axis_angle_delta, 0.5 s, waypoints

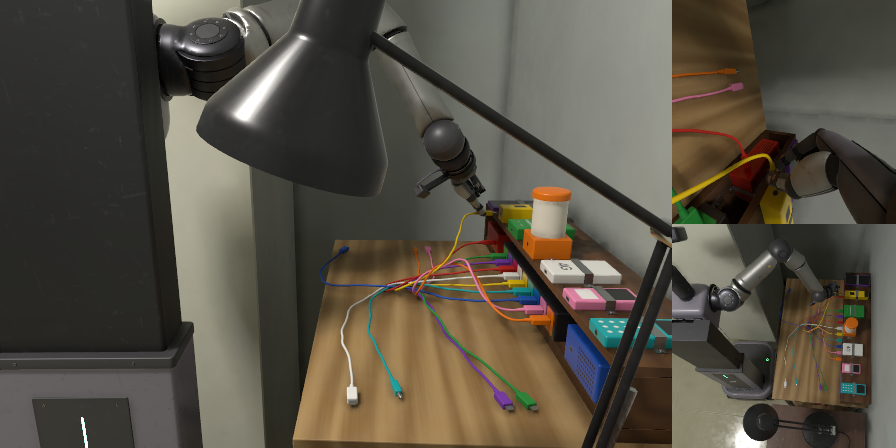R 253 -627 114, -2 -59 -81, 100 -3 0, 0, tips 13 32 105, 13 49 105, 6 38 53, -9 36 47. Base. Camera -808 -349 392, 96 1 -28, 0 -100 -1

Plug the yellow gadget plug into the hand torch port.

position: -0.4 0.0 -0.1; rotation: 0.02 0.00 -1.00 1.5; thumb: 0.2 0.9 -0.3; index: 0.1 -0.8 -0.3; middle: 0.0 0.0 0.0; ring: 0.0 -0.1 0.0
